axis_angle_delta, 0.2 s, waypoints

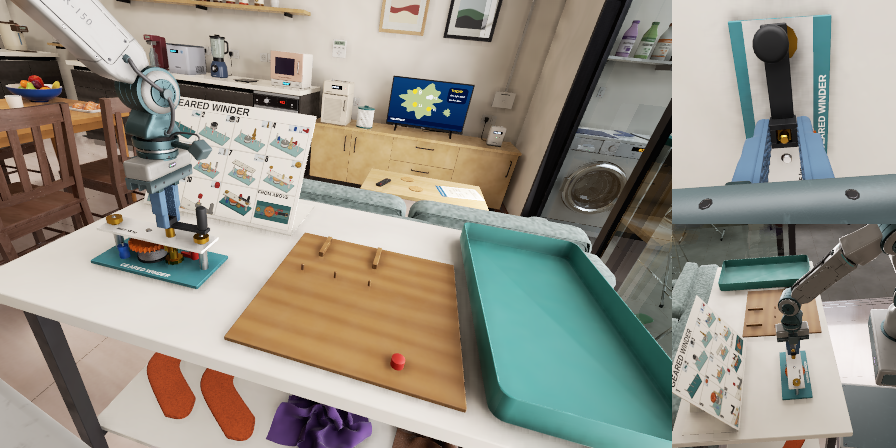R 476 161 106, 0 0 -100, -97 -22 0, 20. Camera 100 -329 406, 82 33 -46, 42 -90 10

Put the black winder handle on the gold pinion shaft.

position: 0.0 0.0 -0.3; gripper: 1.0
